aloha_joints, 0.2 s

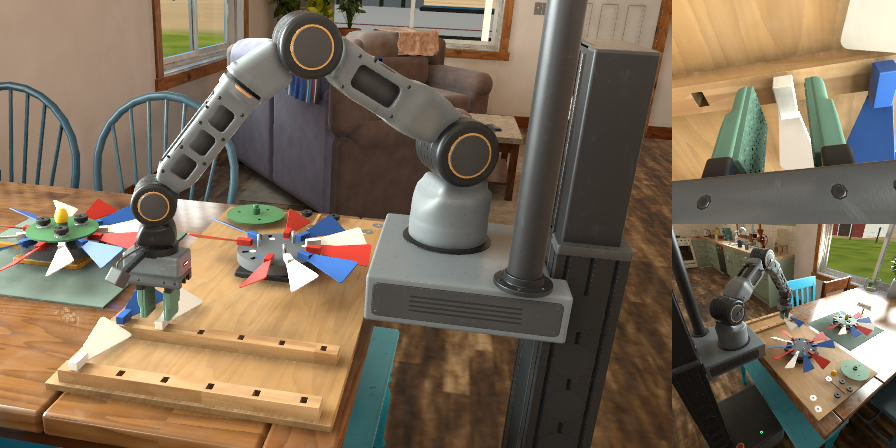R joints -24 51 90 3 37 111, 520 211 832, 0 4 -100, 100 1 0, 30. Torso joints 530. Base. Camera 78 1111 1353, 15 -92 -35, -98 -18 4
[-0.419, 0.896, 1.578, 0.052, 0.653, 1.937, 0.32, 0.530, 0.000, 0.000, 0.000]

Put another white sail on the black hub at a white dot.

[-0.417, 0.900, 1.576, 0.061, 0.651, 1.934, 0.32, 0.530, 0.000, 0.000, 0.000]
